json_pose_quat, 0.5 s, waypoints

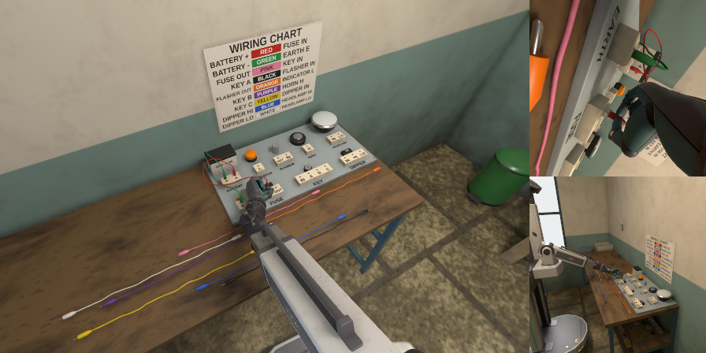R 703 -95 67, 39 -87 -30, 90 43 -6, 0, tips 17 38 104, 20 57 103, 7 33 70, -8 29 64, -17 30 57. Base. Camera 131 134 841, 61 -23 -76, -39 -92 -3
{"arm": {"position": [0.703, -0.095, 0.067], "rotation": [0.489, 0.417, 0.689, -0.336], "gripper": 0.000, "thumb": [0.017, 0.038, 0.104], "index": [0.020, 0.057, 0.103], "middle": [0.007, 0.033, 0.070], "ring": [-0.008, 0.029, 0.064], "little": [-0.017, 0.030, 0.057]}, "base": [0.000, 0.000, 0.000]}

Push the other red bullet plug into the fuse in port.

{"arm": {"position": [0.702, -0.094, 0.061], "thumb": [0.019, 0.052, 0.095], "index": [0.021, 0.045, 0.095], "ring": [-0.009, 0.029, 0.064], "little": [-0.017, 0.031, 0.057]}}
